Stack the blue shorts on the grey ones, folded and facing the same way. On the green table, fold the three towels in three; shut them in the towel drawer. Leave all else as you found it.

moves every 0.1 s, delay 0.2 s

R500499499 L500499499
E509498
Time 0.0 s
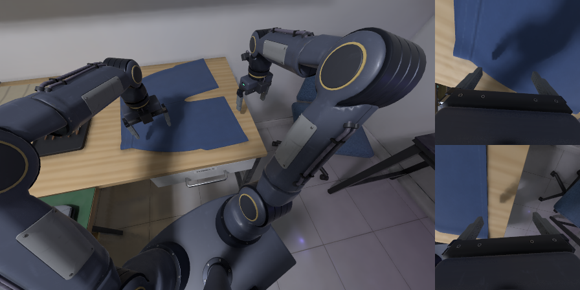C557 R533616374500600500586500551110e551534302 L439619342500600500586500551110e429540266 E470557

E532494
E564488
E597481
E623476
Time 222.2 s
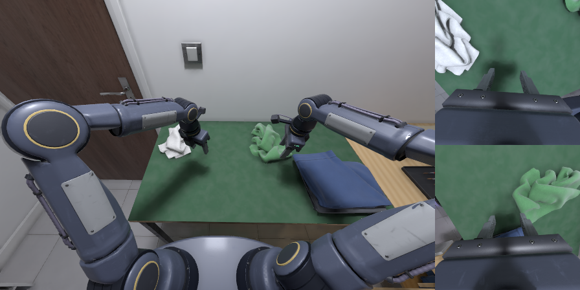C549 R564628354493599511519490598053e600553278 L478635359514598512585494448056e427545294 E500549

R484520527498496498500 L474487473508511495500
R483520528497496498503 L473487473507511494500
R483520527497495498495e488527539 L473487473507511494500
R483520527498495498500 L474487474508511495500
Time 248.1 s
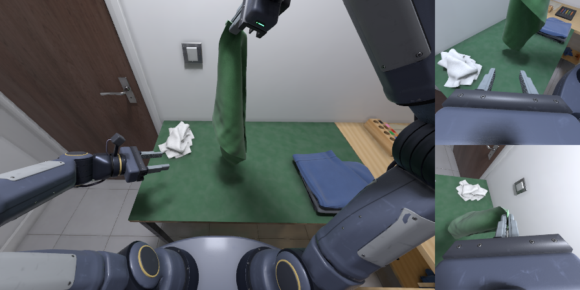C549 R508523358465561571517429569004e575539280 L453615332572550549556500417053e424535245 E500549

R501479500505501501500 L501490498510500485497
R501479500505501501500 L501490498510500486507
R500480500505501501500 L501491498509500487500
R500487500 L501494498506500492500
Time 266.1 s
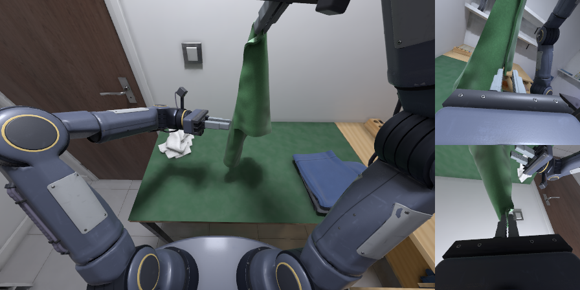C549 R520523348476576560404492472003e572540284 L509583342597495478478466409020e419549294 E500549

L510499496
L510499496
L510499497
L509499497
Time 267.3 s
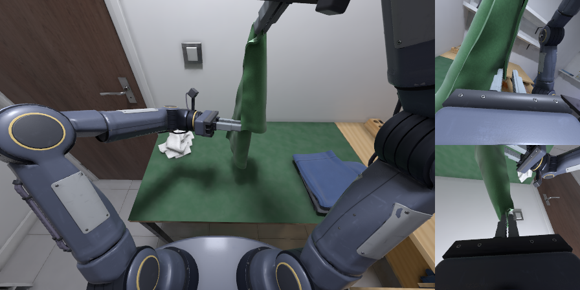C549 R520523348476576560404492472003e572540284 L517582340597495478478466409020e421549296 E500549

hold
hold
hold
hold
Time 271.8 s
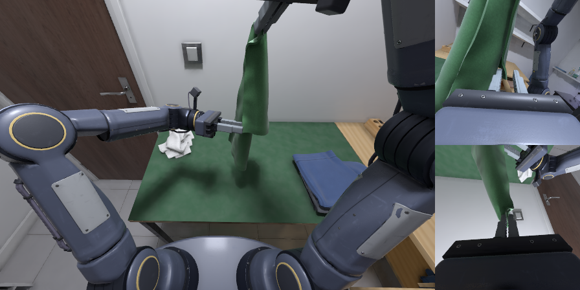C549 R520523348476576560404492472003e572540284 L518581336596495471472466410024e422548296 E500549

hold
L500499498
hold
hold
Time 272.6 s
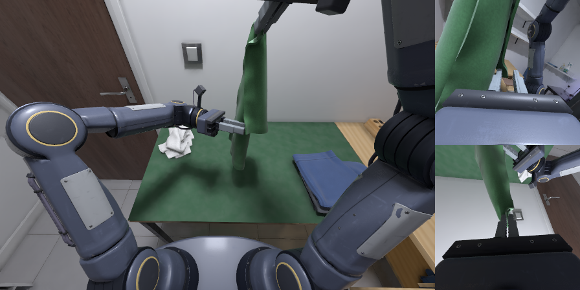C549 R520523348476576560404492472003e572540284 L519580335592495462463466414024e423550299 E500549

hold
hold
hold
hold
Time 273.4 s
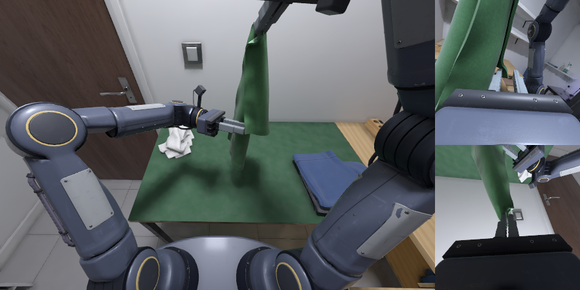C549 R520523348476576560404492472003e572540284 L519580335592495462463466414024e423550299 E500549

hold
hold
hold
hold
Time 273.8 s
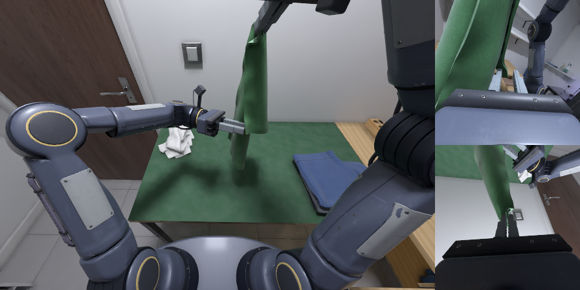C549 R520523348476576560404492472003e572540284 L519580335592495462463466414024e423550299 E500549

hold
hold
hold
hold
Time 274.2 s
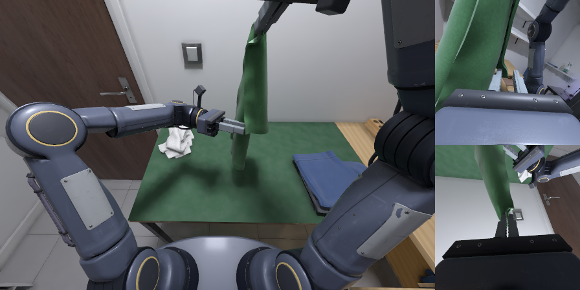C549 R520523348476576560404492472003e572540284 L519580335592495462463466414024e423550299 E500549

L500499498500496500505
L501499498500491500504
L501499497500489500500
L501499497500488500506
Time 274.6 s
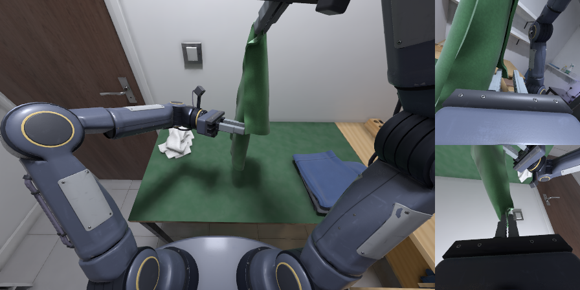C549 R520523348476576560404492472003e572540284 L519580335594495466466466412024e423550298 E500549

L500499498500488500500
L500499498500488500500
L502499498500487500500
L503499498501485500503
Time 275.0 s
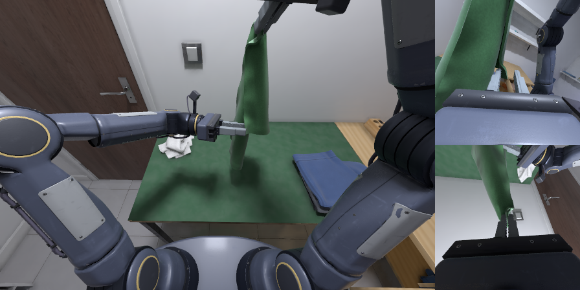C549 R520523348476576560404492472003e572540284 L520580334598495483482466408028e421546291 E500549

L502499498501484500500
L502499499500485500500
L502499499500485500500
L502499499500484500500
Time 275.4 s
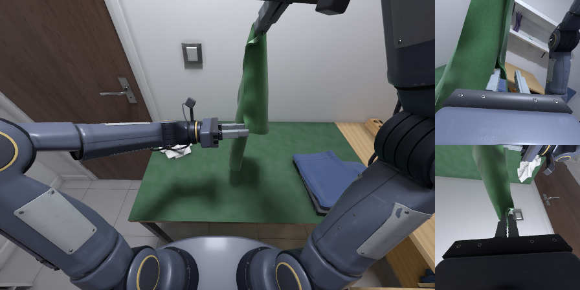C549 R520523348476576560404492472003e572540284 L521580334600495505503466406031e420542281 E500549

L502499499500484500500
L502500499500485500500
L501500500500485500500
L501499500500485500503
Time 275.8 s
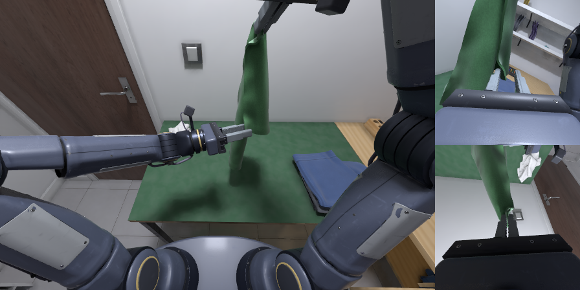C549 R520523348476576560404492472003e572540284 L522580334597495525522466408031e420538273 E500549

L502499500500484500500
L501499500500484500500
L500500500500485500500
L500500501500487500495
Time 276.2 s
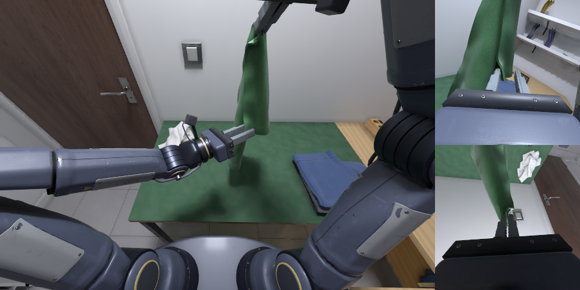C549 R520523348476576560404492472003e572540284 L522580334588495546542466416031e422537267 E500549

L500500501500492500500e509496496
Le510495494
L500499499500500500505e509496494
Le507497494
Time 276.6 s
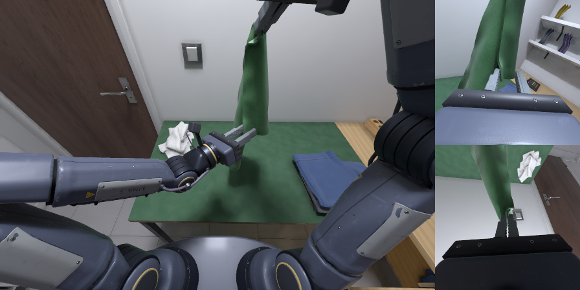C549 R520523349476576560404492472003e572540284 L523580335579495561557466425030e424535265 E500549

hold
Le507498494
hold
Le508497494
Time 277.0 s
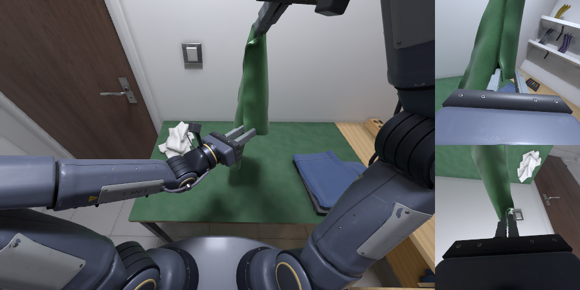C549 R520523348476576560404492472003e572540284 L523580335579495561556466425029e427534263 E500549

Le509497493
hold
Le508498494
R500499499 Le511497493
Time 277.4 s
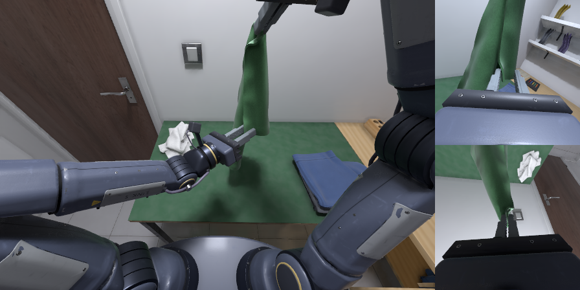C549 R520523348476576560404492472003e572540284 L523580335579495561556466425029e431533260 E500549

Le511497493
Le511498493
Le512498492
Le513498491
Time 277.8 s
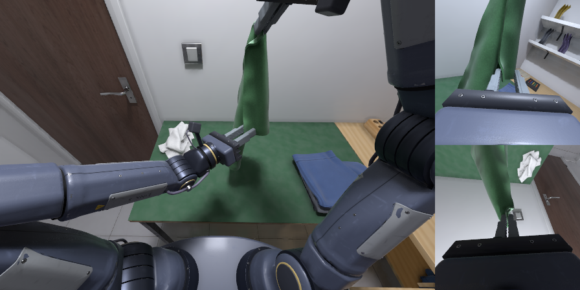C549 R520523349476576560404492472003e572540284 L522580335579495561556466425029e434532257 E500549

Le515498490
Le517498489
Le520499488
Le523499486
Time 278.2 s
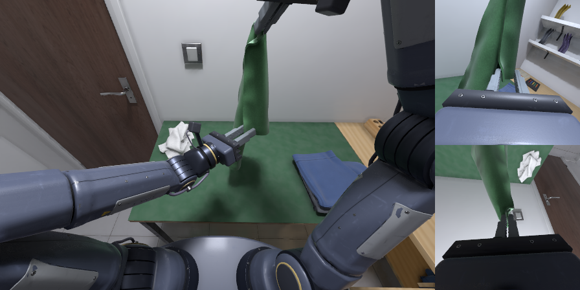C549 R520523349476576560404492472003e572540284 L522580335579495561556466425029e440531253 E500549

Le527500485
Le530501484
Le535503482
Le539506481
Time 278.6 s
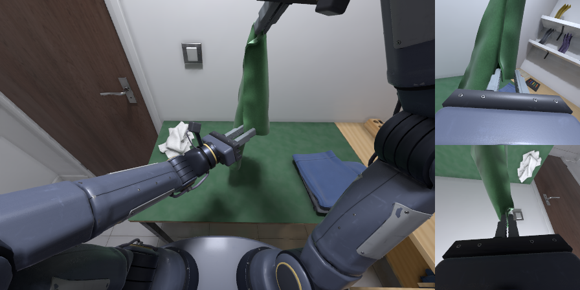C549 R520523349476576560404492472003e572540284 L522580335579495561556466425029e449531248 E500549

Le541509482
Le543512483
L500499499500497499503e539513481
L500499500500491499500e524511479
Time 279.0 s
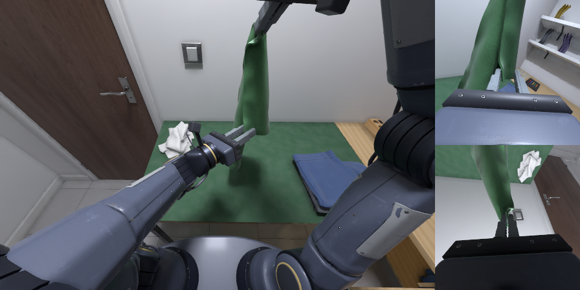C549 R520523349476576560404492472003e572540285 L522580335579496561556466425029e465533240 E500549

L500500500501490500497e510507481
L499500499501494500500
L499500499
L499500499500499500500
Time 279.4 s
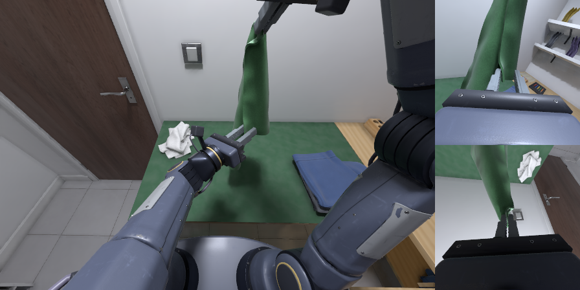C549 R520523349476576560404492472003e571540285 L523580335573495568563466430029e476537232 E500549

hold
hold
hold
L500499499
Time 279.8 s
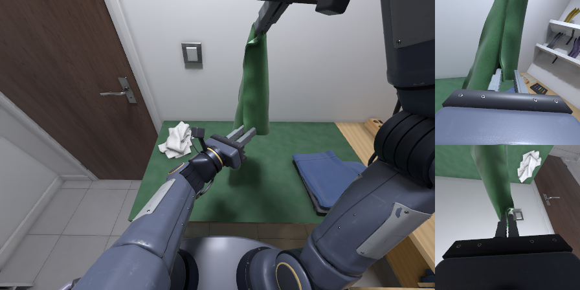C549 R520523349476576560404492472003e571540285 L523580335571495570565466432026e476538231 E500549

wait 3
L498500500500500500493
L498500501500500500487
L498500501
L498500500500500500486
L497500500
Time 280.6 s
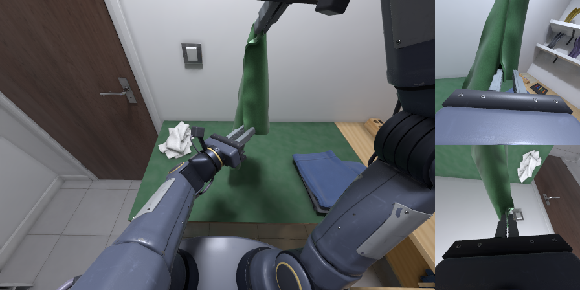C549 R520523349476576560404492472003e571540285 L522580336571495570565466432015e477538231 E500549

L497500501500500500495
L498500501
L498500500
hold
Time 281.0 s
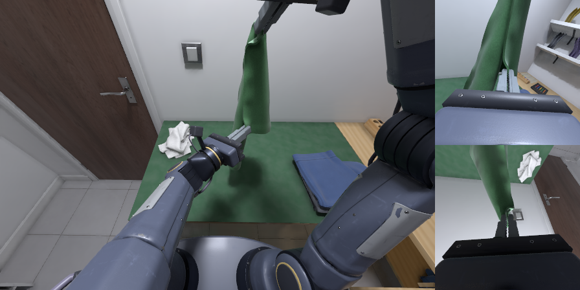C549 R520523349476576560404492472003e571540285 L521581337571495570565466432003e477538232 E500549

L499500499
hold
hold
hold
hold
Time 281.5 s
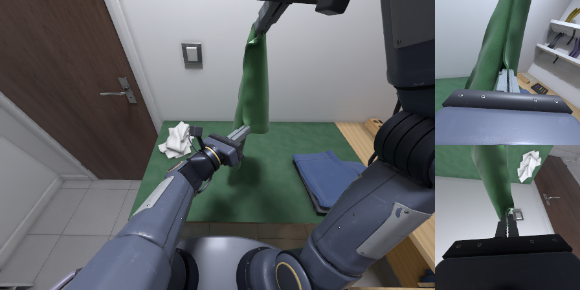C549 R520523349476576560404492472003e571540285 L521581337571495570565466432003e477538233 E500549

hold
hold
R500499499500502501500 L494498501502504503500
R502499500499505503500 L489497503503507506500
R502500501499506504500 L486497504504508507500
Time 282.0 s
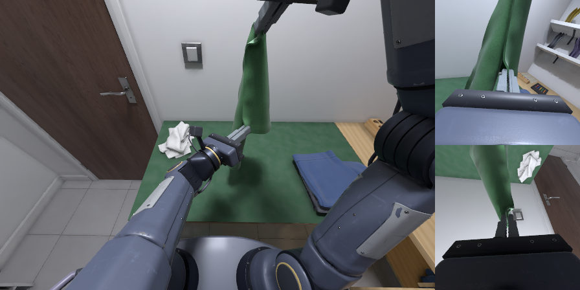C549 R520523349476576560404492472003e571540285 L521581337571495570565466432003e477538233 E500549

R502500501499506505500 L487497504504508508500
R502499500500506505500 L488496504504508508500
R502499500500506504500 L487497503504508508500
R503499500499506504500 L486497503505508508500
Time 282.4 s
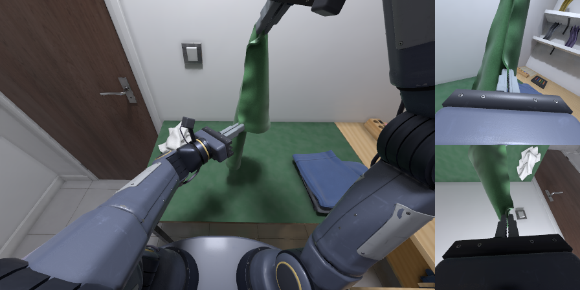C549 R521523349477576561403486480003e572540284 L516580339579499562560476423003e469534240 E500549

R503500500499506505500 L487497503505508508500
R503500501499507505500 L487497504504509508500
R503499500499507505500 L487497503504509508500
R502499500499506505500 L486497503504508508500
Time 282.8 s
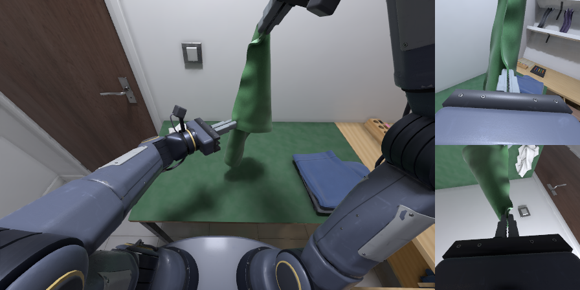C549 R523523350477575562403479489003e574540283 L511579341585505552552488416003e463532245 E500549

R502499500500506505500 L487496503504507508500
R503500502499508506500 L487494505504504509500
R504501503499510507500 L486491506504500511500
R504502503499511507500 L487490507504498512500
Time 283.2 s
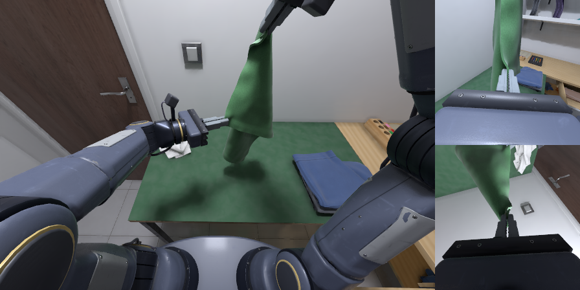C549 R524523351477574563404473497003e575540281 L506578342589512543544497410003e459531250 E500549

R504502503499511507500 L488490506505497511500
R504502504499511507500 L487490507505497511500
R503502504499511507500 L486490507504497511500
R503501503499511507500 L487490507504497511500
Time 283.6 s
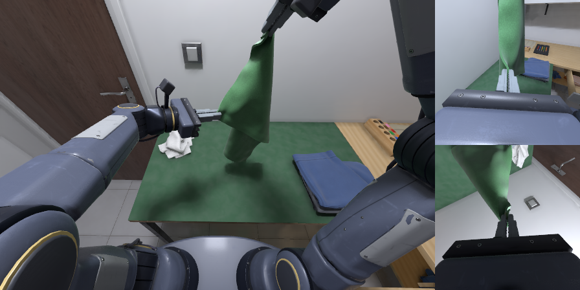C549 R526524353480573565408463513003e576540280 L500574346586525545543511411003e461532247 E500549

R504501503499511507500 L487490507504497511500
R504501503499511507500 L487489507504498511500
R503502503499511508500 L486489507505498511500
R503502503499511508500 L486490507505497511500
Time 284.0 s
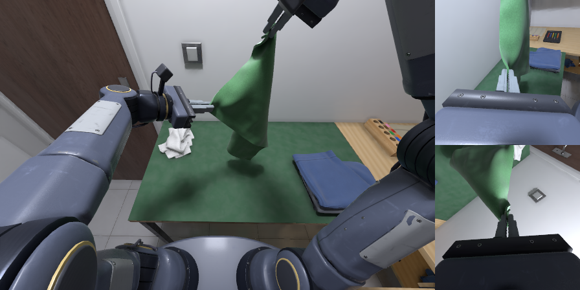C549 R527525355483573567416454529003e576540279 L494570349578537550544523413003e466533245 E500549

R504502503499511507500 L486490507504497512500
R503501503500510506500 L489489506504497512500
R502502502500508506500 L491489505504497511500
R502502501500508506500e503501500 L493489504504498511500
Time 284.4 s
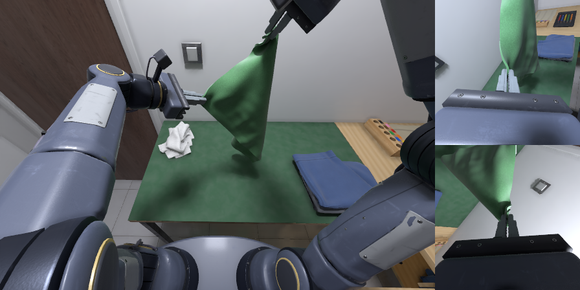C549 R529527357486572568427446542003e577539278 L488566353569546555542536417003e470534246 E500549

R502502502500508505500 L493489505504498511500
R502503503500508505500 L492489505504498511500
R502503502500508506500 L492489505504498511500e514504504
R502502501500508506500 L493489504504498511500
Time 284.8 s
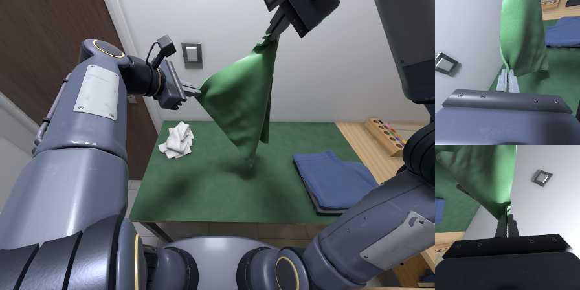C549 R530528358488571569437441550003e577540278 L485562355560553559539545420003e475535246 E500549

R502502501500508505500 L493489505504497511500
R501502502500508505500 L492488505504497511500
R501502502500507506500 L492488505504498511500
R501503502500507506500 L492489505503498511500
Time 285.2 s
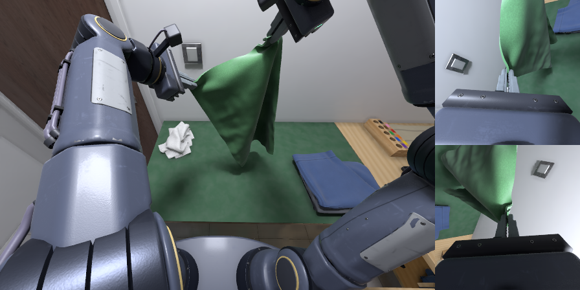C549 R531529360491570571449436557003e578539277 L481557358547560565532557424003e481537248 E500549

R502503502500508506500 L492489505503498511500
R502502502500508505500 L492488505504498511500
R502502502500508505500 L492487504504498511500
R501503502500509506500 L492486504503498511500
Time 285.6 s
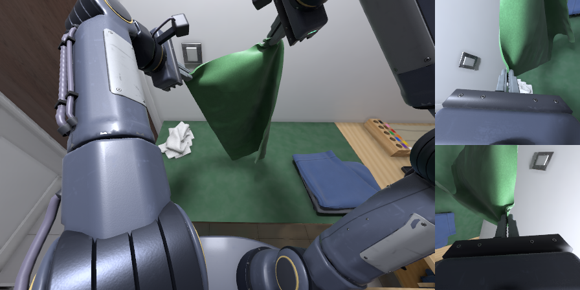C549 R532531361492570571460432562003e578539276 L479553360536563568526564427003e484538250 E500549

R501503502500509506500 L493485505501498512500
R501503502500509506500 L494484505500498511500e507505517
R501504503500509507500 L495484505500498511500e506504517
R501504503500509507500 L494484505500498511500e503503515
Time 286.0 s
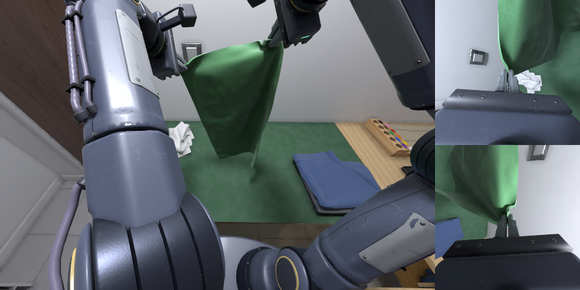C549 R533532363496569572475430567003e578539276 L475547363522566572515570431003e487539254 E500549

R501503503500509506500 L494483505500498511500e502502516
R500503503500509506500 L494483505501498511500
R500503503500509506500 L494485504501499511500
R500502501500506504500 L495490502500499507500
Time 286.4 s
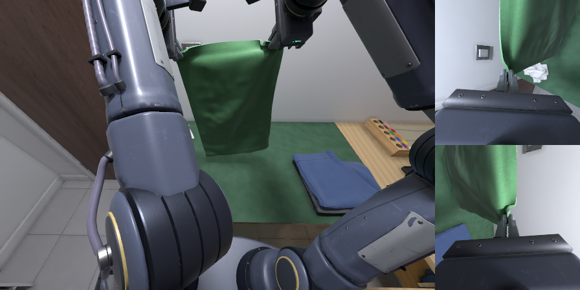C549 R533534365499569572491428569003e578539277 L473540366509569572506571430003e488541261 E500549

hold
hold
hold
hold
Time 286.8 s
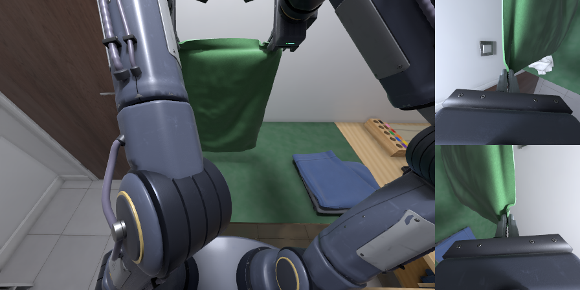C549 R533535366500569572501428569003e577539277 L472536367501570572500572430003e488541264 E500549

hold
hold
hold
hold
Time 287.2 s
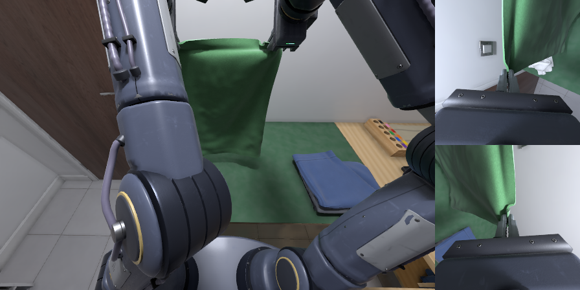C549 R533535366500569572501428569003e577539277 L472536367501570572500572430003e488541264 E500549

hold
hold
hold
hold
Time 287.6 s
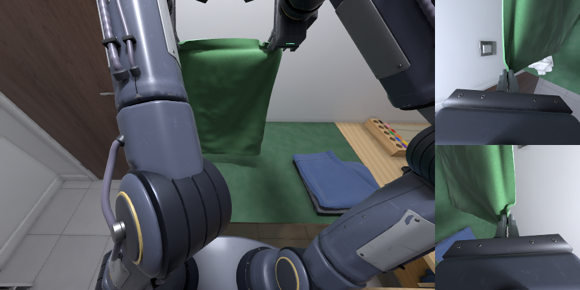C549 R533535366500569572501428569003e577539277 L472536367501570572500572430003e488541264 E500549

hold
hold
hold
hold
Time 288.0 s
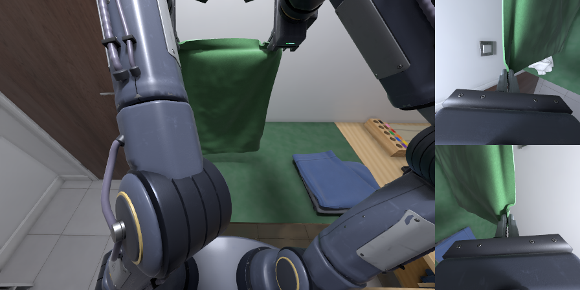C549 R533535366500569572501428569003e577539277 L472536367501570572500572430003e488541264 E500549

hold
hold
hold
hold
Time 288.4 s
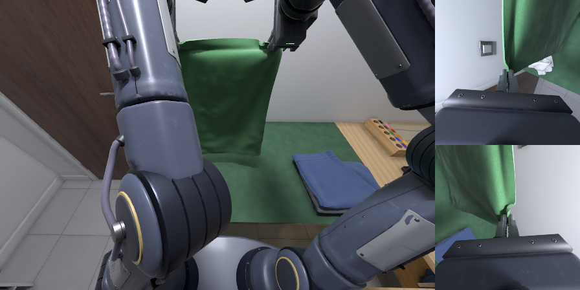C549 R533535366500569572501428569003e577539277 L472536367501570572500572430003e488541264 E500549

hold
hold
hold
hold
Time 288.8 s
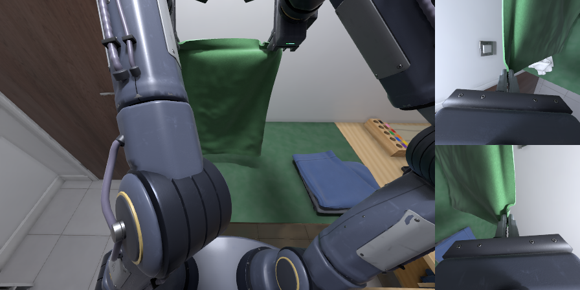C549 R533535366500569572501428569003e577539277 L472536367501570572500572430003e488541264 E500549

hold
hold
hold
hold
